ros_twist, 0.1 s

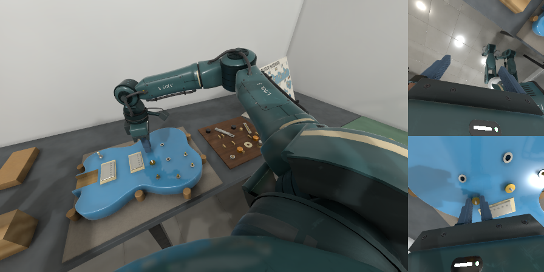R 511 -165 60, 0 1 -100, -90 43 0, 18. L 279 369 339, 0 0 -100, 0 -100 0, 110. Base. Head -43 39. Camera 91 -59 419, 56 -53 -63, -69 -73 0

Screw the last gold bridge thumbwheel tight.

right_twist: {linear: {x: 0.000, y: -0.001, z: 0.000}, angular: {x: 0.04, y: 0.01, z: -2.21}}
right_gripper: {position: 0.000}
left_twist: {linear: {x: 0.000, y: 0.000, z: 0.000}, angular: {x: 0.00, y: 0.00, z: 0.00}}
left_gripper: {position: 0.110}
cmd_vel: {linear: {x: 0.000, y: 0.000}, angular: {z: 0.00}}
head: {pan: 0.00, tilt: 0.00}
